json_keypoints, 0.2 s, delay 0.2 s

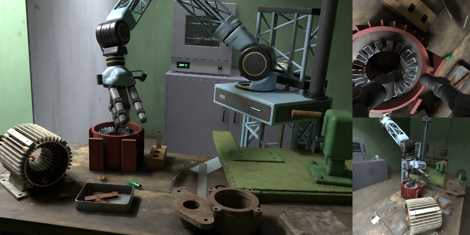R 654 57 149, 0 28 -96, 4 96 28, 26, tips 0 -25 175, 30 115 165, 0 24 178, -30 112 166. Camera 1069 1129 505, -48 -83 -28, -87 49 5
{"arm": {"points": [653.2, 24.1, 264.7, 652.8, 35.4, 143.1, 654.5, 79.6, 155.9], "thumb": [0.0, -25.2, 175.3], "index": [30.3, 114.8, 165.5], "middle": [0.0, 24.1, 177.5], "ring": [-30.3, 112.2, 166.3]}}

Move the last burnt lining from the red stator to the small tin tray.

{"arm": {"points": [664.7, 39.5, 270.8, 657.0, 27.3, 149.4, 683.3, 65.2, 152.8], "thumb": [0.0, -25.8, 175.5], "index": [30.3, 124.3, 157.7], "middle": [0.0, 24.0, 178.5], "ring": [-30.3, 124.2, 157.8]}}
